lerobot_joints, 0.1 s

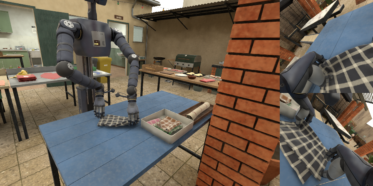R joints 43 27 -117 99 1 -98 144, 353 -178 35, 14 -12 -98, 77 -61 18, 39, tips 15 16 125, 21 71 126, 4 70 126, -13 71 122, -27 73 109. L joints 55 -5 -114 39 50 -15 38, 555 -104 27, 3 -3 -100, -71 70 -5, 31, tips 15 -24 124, 21 -70 125, 4 -69 125, -13 -68 122, -28 -69 110. Torso joints 904. Base. Camera 1106 -750 529, -56 76 -32, 79 61 4
{"right_j1.pos": 42.7, "right_j2.pos": 27.4, "right_j3.pos": -116.8, "right_j4.pos": 98.8, "right_j5.pos": 1.5, "right_j6.pos": -97.8, "right_j7.pos": 143.8, "right_grip.pos": 41, "right_thumb_x.pos": 15.4, "right_thumb_y.pos": 16.1, "right_thumb_z.pos": 125.4, "right_index_x.pos": 21.0, "right_index_y.pos": 70.5, "right_index_z.pos": 125.7, "right_middle_x.pos": 4.0, "right_middle_y.pos": 70.1, "right_middle_z.pos": 125.5, "right_ring_x.pos": -12.7, "right_ring_y.pos": 71.0, "right_ring_z.pos": 121.8, "right_little_x.pos": -27.4, "right_little_y.pos": 72.7, "right_little_z.pos": 109.3, "left_j1.pos": 55.1, "left_j2.pos": -5.5, "left_j3.pos": -113.7, "left_j4.pos": 39.3, "left_j5.pos": 49.8, "left_j6.pos": -14.6, "left_j7.pos": 37.6, "left_grip.pos": 32, "left_thumb_x.pos": 15.1, "left_thumb_y.pos": -23.6, "left_thumb_z.pos": 124.3, "left_index_x.pos": 21.3, "left_index_y.pos": -69.6, "left_index_z.pos": 125.2, "left_middle_x.pos": 4.2, "left_middle_y.pos": -68.7, "left_middle_z.pos": 125.0, "left_ring_x.pos": -12.8, "left_ring_y.pos": -67.9, "left_ring_z.pos": 121.8, "left_little_x.pos": -28.5, "left_little_y.pos": -68.8, "left_little_z.pos": 109.6, "t1.pos": 904.4, "forward.pos": 0.0, "left.pos": 0.0, "turn_left.pos": 0.0}

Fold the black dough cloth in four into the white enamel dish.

{"right_j1.pos": 42.9, "right_j2.pos": 27.6, "right_j3.pos": -116.7, "right_j4.pos": 99.3, "right_j5.pos": 1.5, "right_j6.pos": -98.1, "right_j7.pos": 143.7, "right_grip.pos": 34, "right_thumb_x.pos": 15.3, "right_thumb_y.pos": 22.3, "right_thumb_z.pos": 124.7, "right_index_x.pos": 20.7, "right_index_y.pos": 71.1, "right_index_z.pos": 125.2, "right_middle_x.pos": 3.9, "right_middle_y.pos": 69.7, "right_middle_z.pos": 125.8, "right_ring_x.pos": -12.8, "right_ring_y.pos": 71.2, "right_ring_z.pos": 121.8, "right_little_x.pos": -27.1, "right_little_y.pos": 72.6, "right_little_z.pos": 109.2, "left_j1.pos": 54.9, "left_j2.pos": -5.2, "left_j3.pos": -113.1, "left_j4.pos": 39.6, "left_j5.pos": 49.0, "left_j6.pos": -14.8, "left_j7.pos": 37.6, "left_grip.pos": 35, "left_thumb_x.pos": 14.8, "left_thumb_y.pos": -22.3, "left_thumb_z.pos": 124.1, "left_index_x.pos": 21.3, "left_index_y.pos": -70.6, "left_index_z.pos": 125.2, "left_middle_x.pos": 3.7, "left_middle_y.pos": -70.7, "left_middle_z.pos": 125.0, "left_ring_x.pos": -12.0, "left_ring_y.pos": -70.9, "left_ring_z.pos": 122.0, "left_little_x.pos": -27.8, "left_little_y.pos": -73.3, "left_little_z.pos": 108.9, "t1.pos": 904.6, "forward.pos": -0.1, "left.pos": 0.0, "turn_left.pos": 0.0}
